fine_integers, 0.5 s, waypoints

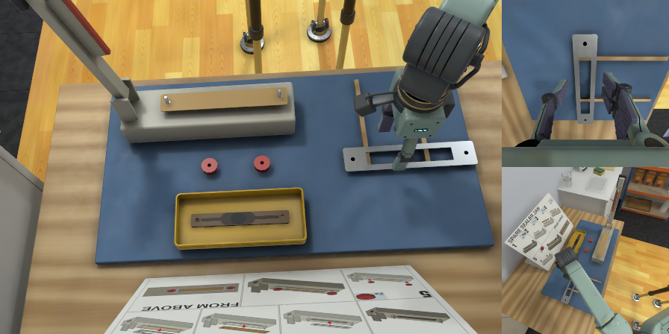R 793 -10 874, 0 0 -100, -99 13 0, 58. Camera 1113 -260 1580, -42 2 -91, 16 98 -6
79347,-1007,87404,-20661,23663,48,5804

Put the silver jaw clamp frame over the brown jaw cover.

79311,-1023,83432,-20662,23657,34,5802
